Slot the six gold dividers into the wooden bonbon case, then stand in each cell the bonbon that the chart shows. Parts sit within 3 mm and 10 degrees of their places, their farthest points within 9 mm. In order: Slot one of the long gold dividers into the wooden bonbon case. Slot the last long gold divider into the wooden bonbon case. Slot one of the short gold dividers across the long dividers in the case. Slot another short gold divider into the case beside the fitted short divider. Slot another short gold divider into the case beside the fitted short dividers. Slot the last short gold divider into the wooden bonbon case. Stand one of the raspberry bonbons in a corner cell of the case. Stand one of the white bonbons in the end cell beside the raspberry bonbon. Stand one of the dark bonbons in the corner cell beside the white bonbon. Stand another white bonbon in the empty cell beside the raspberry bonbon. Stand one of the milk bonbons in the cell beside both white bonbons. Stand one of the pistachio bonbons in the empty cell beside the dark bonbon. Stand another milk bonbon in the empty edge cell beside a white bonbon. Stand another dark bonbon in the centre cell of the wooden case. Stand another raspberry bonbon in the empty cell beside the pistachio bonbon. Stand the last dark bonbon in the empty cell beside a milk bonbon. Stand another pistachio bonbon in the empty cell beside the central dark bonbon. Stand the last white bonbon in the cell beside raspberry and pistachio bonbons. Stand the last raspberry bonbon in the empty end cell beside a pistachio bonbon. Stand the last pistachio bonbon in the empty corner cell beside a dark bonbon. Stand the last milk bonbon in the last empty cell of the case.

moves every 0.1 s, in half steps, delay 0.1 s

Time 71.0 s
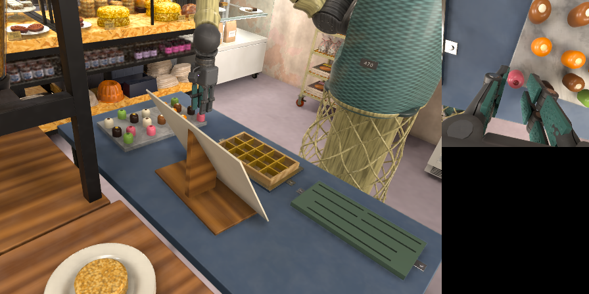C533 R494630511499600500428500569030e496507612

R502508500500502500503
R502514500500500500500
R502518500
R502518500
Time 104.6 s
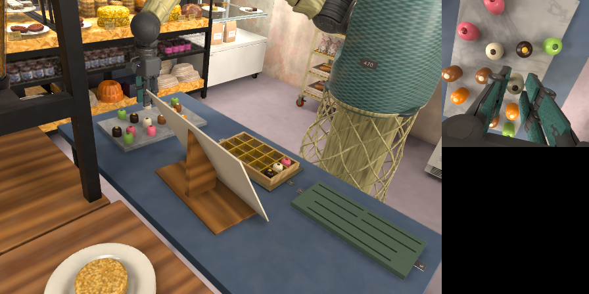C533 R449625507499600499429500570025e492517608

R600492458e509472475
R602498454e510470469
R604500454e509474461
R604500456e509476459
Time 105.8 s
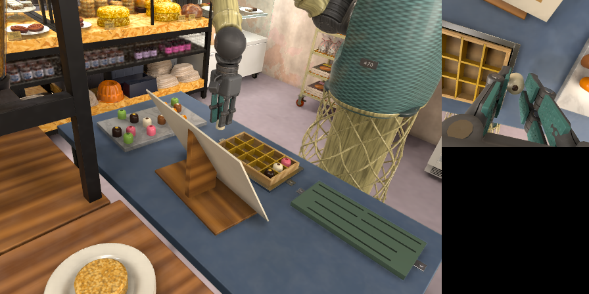C533 R514624479499600499428500570025e501499580

R602500456e529484429
R602500456e531486425
R602500454e536486424
R602502456e538488422
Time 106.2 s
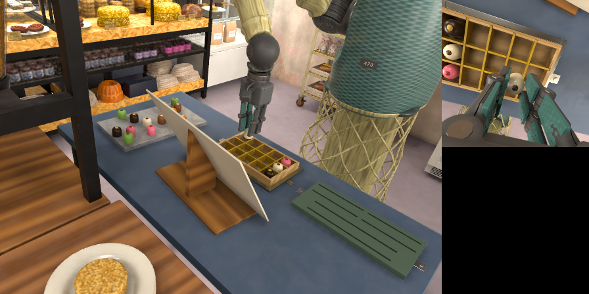C533 R535624469499600499428500570025e507495564

R591514461e535496426
R574526469500498498500e530504433
R543532481e518512452
R513530494e503516474
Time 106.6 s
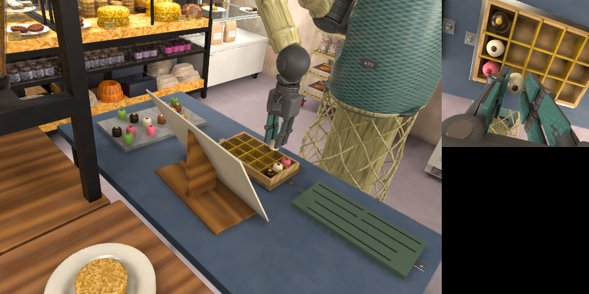C533 R553628462499600500428500569025e515493547

R500520500e497512492
Re498506500
hold
hold
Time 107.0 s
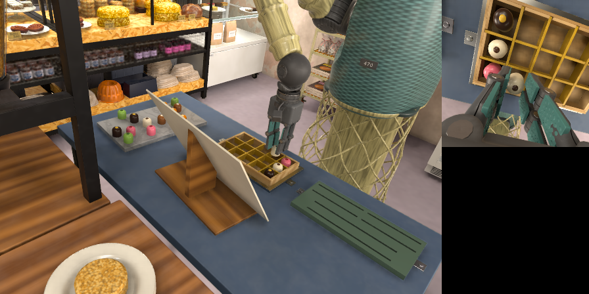C533 R554631461500600499428500569025e516496544

hold
hold
R500500502
R500500502
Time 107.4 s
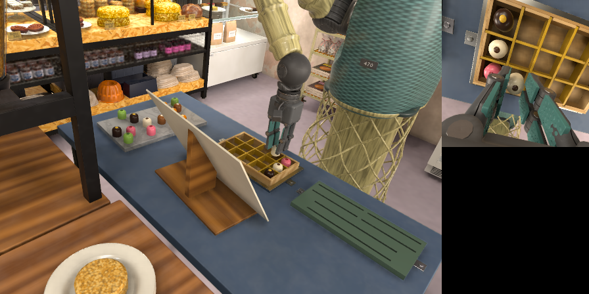C533 R554631461500600499428500569025e516496544

hold
hold
R500508500
R500516500
R500522500
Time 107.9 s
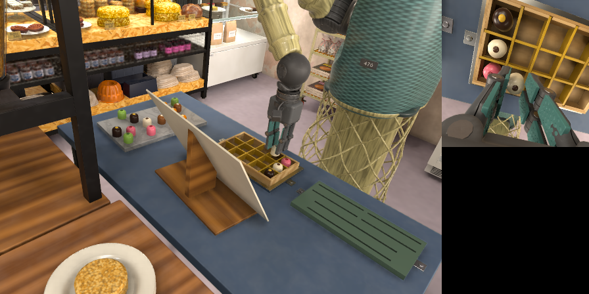C533 R554632462500600499428500569025e516496544

R502524500e497514488
R502520500e497512490
R500512500e499508492
R500506500e500504496
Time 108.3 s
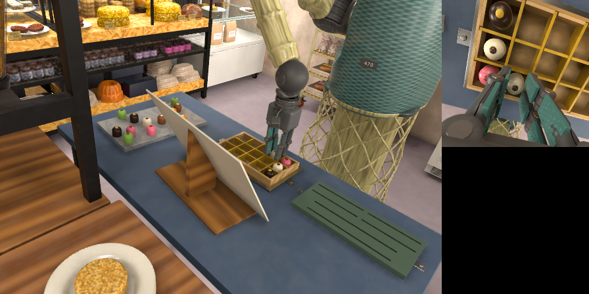C533 R554637462500600499428500569025e515498542

Re500502498
hold
hold
R502500500500500500503
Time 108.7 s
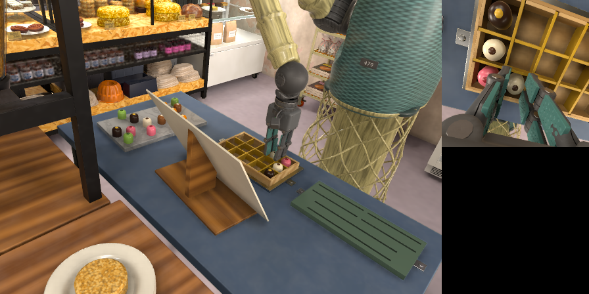C533 R554637462500600500428500569025e515498541

hold
hold
R500500500
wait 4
R500486500
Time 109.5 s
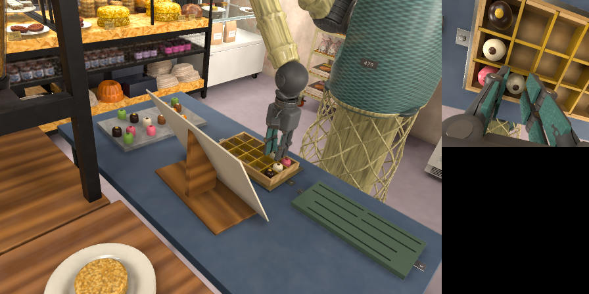C533 R554637462500600500428500569028e515498541

R498470502
R481450508e491480539
R460444517e481482560
R432464530e469494571
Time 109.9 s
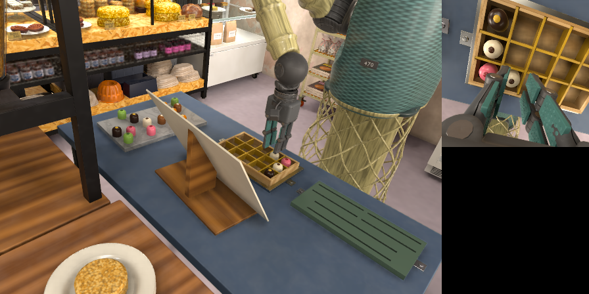C533 R551630463500600499428500569028e515496546

R409486537e463508574
R398500542e460516576
R396500544e462518576
R398498542500502502500e467518572
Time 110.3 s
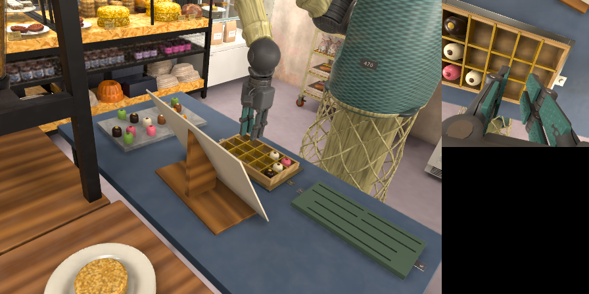C533 R532627471500600499428501569028e507496561

R398500542e471518571
R402500542e474520567
R400500542e476522566
R398500542e478524562
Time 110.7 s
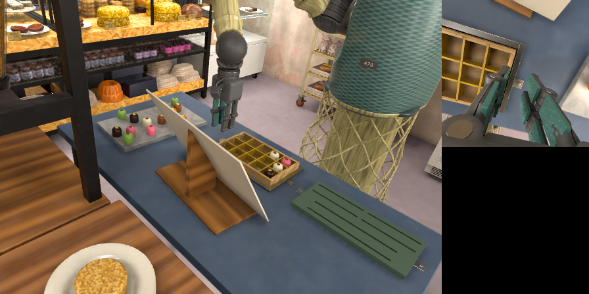C533 R510627480500600499428500570028e500501577

R400500542e483522558
R400498542e485520555
R400498540e486522551
R400500540e486524547
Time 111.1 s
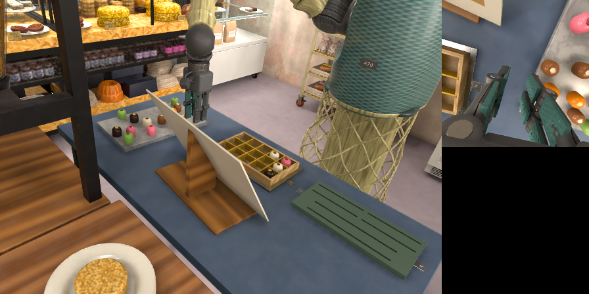C533 R488627490500600499428500570028e496506591

R402500542e489524543
R407502539e489524537
R419506532e491524525
R445514521
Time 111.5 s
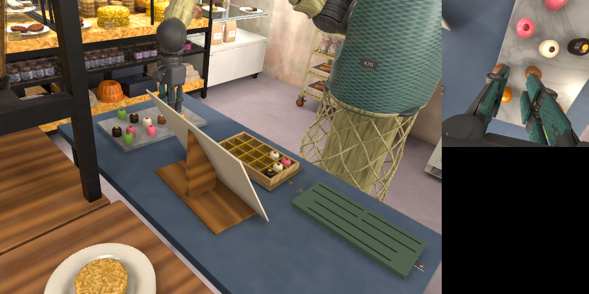C533 R467627499500600499428500570028e493512600

R474520511
R494514503
hold
hold
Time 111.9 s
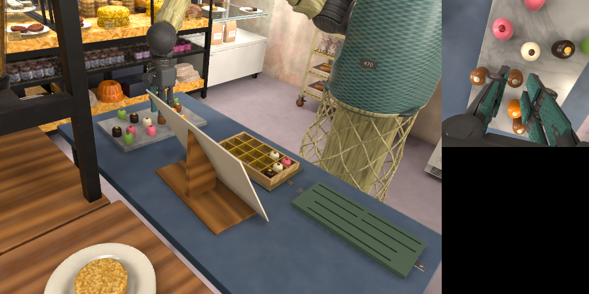C533 R461631501500600500428500570028e492515602

hold
hold
R502500498
hold
R502498498
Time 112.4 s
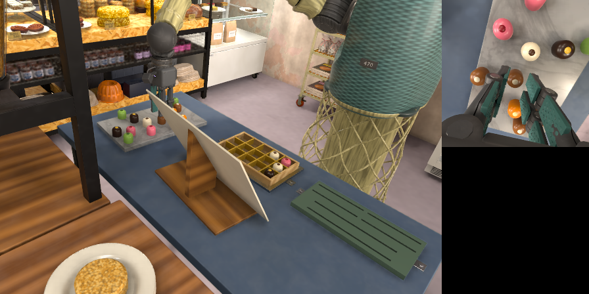C533 R461631501499600500428500570028e492515602

hold
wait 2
R502506500500500500504
R502512500
R500516500
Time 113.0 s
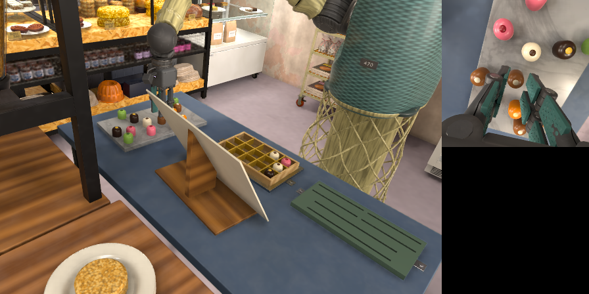C533 R462631501499600500428500570031e492515601

R500516498
R502516498
R502514500
R500508500
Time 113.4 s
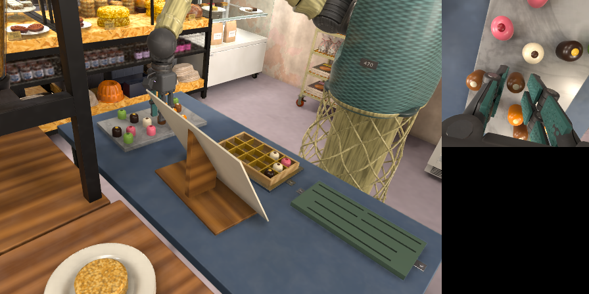C533 R462635501499600500428500570032e492516600

hold
hold
hold
R502498500500500500491
hold
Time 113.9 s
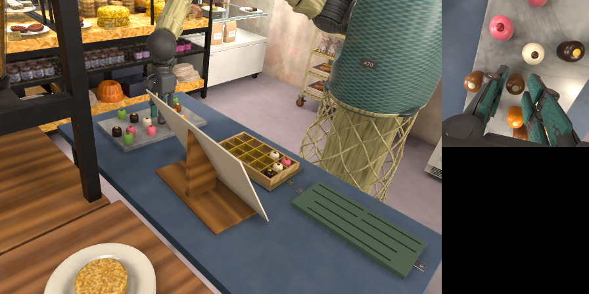C533 R461636501499600500428500570032e491516599

hold
hold
hold
R502498498500500500496
hold
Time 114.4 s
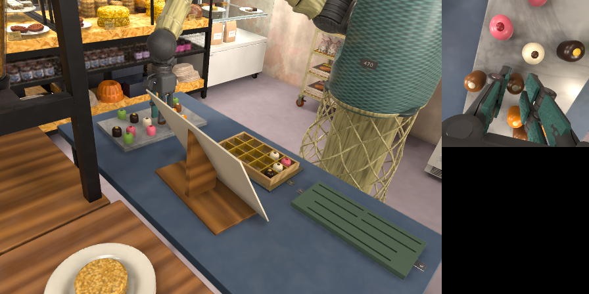C533 R461636501499600500428500570025e491516600

hold
R500500500
hold
hold
hold
R500500500
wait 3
R502486500
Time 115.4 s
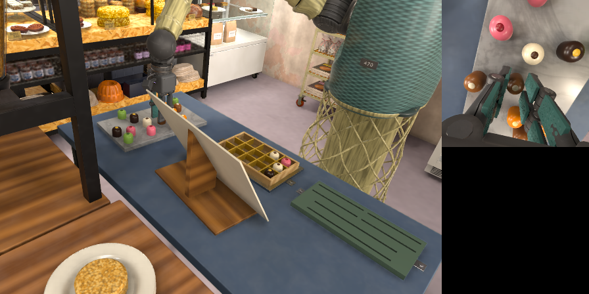C533 R461636501500600500428500570025e491516599

R502472500
R504452499e506486519
R511444495e506484517
R537454480e508476499
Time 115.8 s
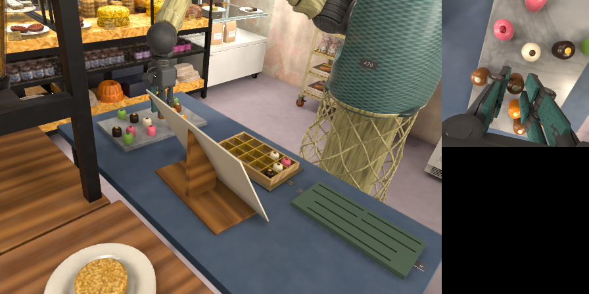C533 R462629501499600499428500570025e492514601

R567472464e511472477
R588486452e513472461
R595494449e512474453
R595500449e513476447
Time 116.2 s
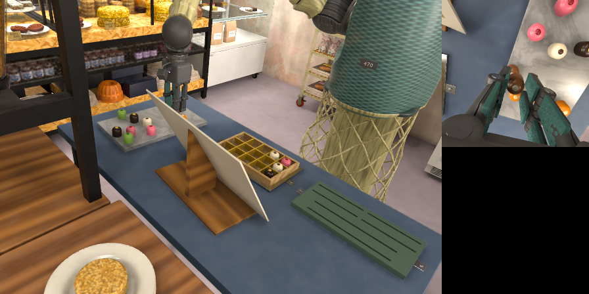C533 R476623493499600500428499570025e494509598

R593502449e513478445
R593502449e515480443
R593500449e517480442
R595500451e519480440
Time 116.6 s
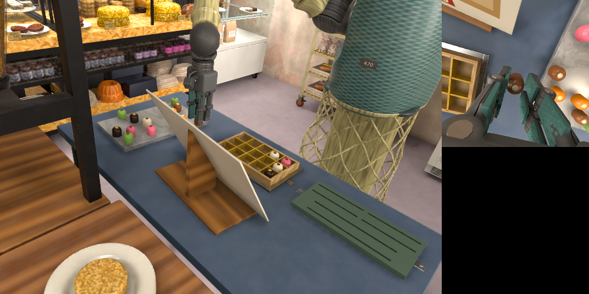C533 R496624482499600500428500570025e497504586

R595500451e520482436
R595500449e522484432
R593502451e526486433
R593500449e529486431
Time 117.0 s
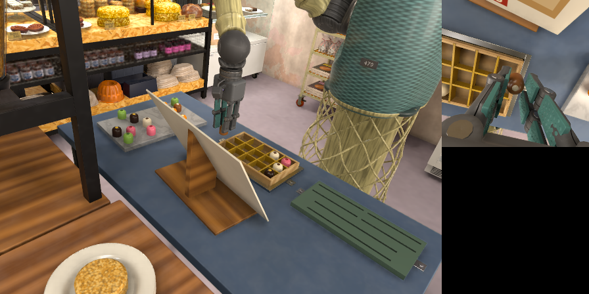C533 R516624471499600500428500570025e502499571

R593500449e531486429
R593500451e535488428
R593504451e535492430
R580514457e532500433
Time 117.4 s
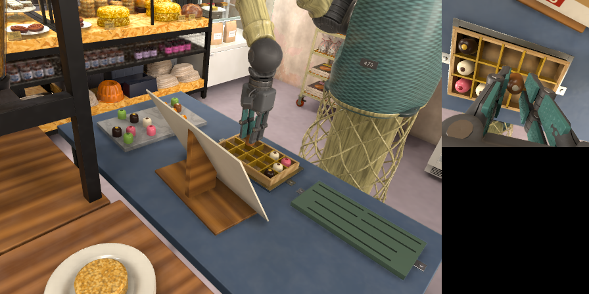C533 R536624460499600500428500570025e509496556

R563526465e525508441
R534532482e513514459
R513530494e503514478
R502518500
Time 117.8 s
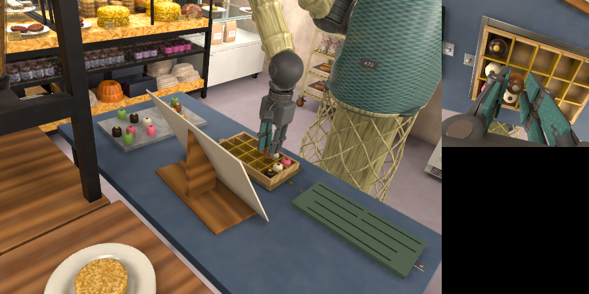C533 R547630454499600500428500570025e515497543

hold
hold
hold
R500508500
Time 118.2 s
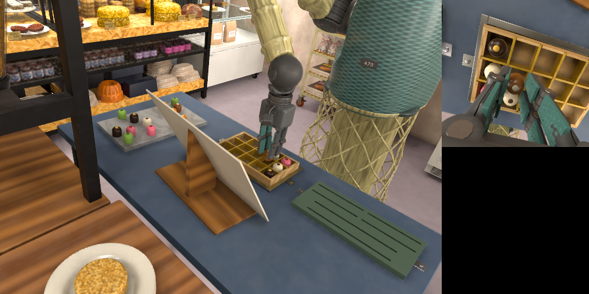C533 R547631454500600499428500570025e515498542

R500518502
R500524500
R500524500
R502520500
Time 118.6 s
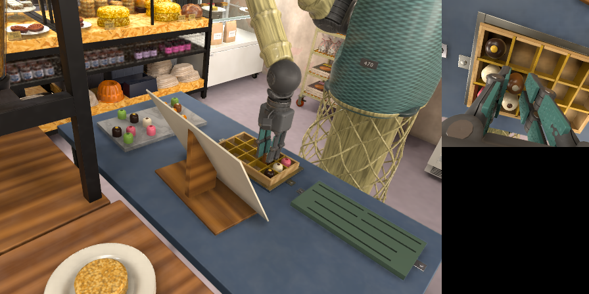C533 R547635454500600499428500570025e515500540

R502512500
hold
R500500500
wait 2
R500500500500498500510
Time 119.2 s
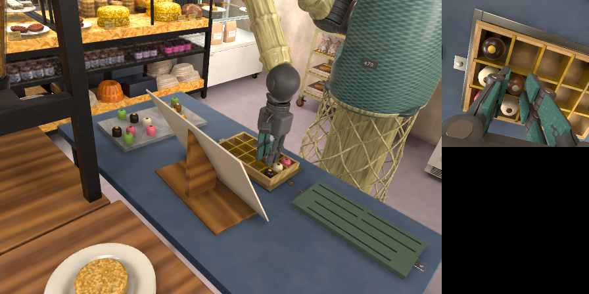C533 R547637454500600499428500570025e515501539

R500500500500498500503
hold
hold
hold
